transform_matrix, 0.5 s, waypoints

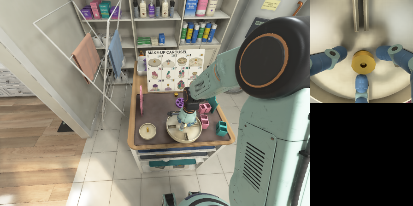R 396 19 910, 0 -1 -100, 85 -52 0, 43, tips 0 -30 147, 26 15 147, -25 15 146. Base. Camera 49 205 1533, 64 -4 -76, -6 -100 0
matrix: 0.520 0.854 -0.002 0.396 0.854 -0.520 -0.007 0.019 -0.007 0.002 -1.000 0.910; gripper: 0.043; thumb: 0.000 -0.030 0.147; index: 0.026 0.015 0.147; middle: -0.025 0.015 0.146
base: 0.000 0.000 0.000

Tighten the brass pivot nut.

matrix: -0.556 0.831 0.002 0.396 0.831 0.556 -0.006 0.019 -0.007 -0.001 -1.000 0.910; thumb: 0.000 -0.029 0.147
